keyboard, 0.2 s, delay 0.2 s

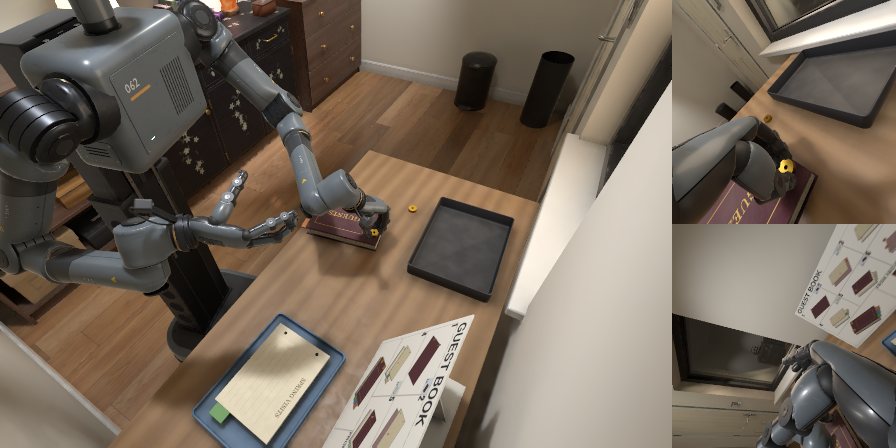R -147 448 483, 65 -21 73, 74 38 -56, 96, tips 17 -13 122, 29 106 123, 6 107 125, -18 107 121. L 63 765 674, -3 100 -5, -78 -6 -63, 14, tips 17 -32 123, 25 -64 124, 6 -61 123, -14 -43 56. Camera 812, -4 73 68, 100 5 0

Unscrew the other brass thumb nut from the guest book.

L> thumb -3 20 7 index 1 -12 3 middle 0 -8 3
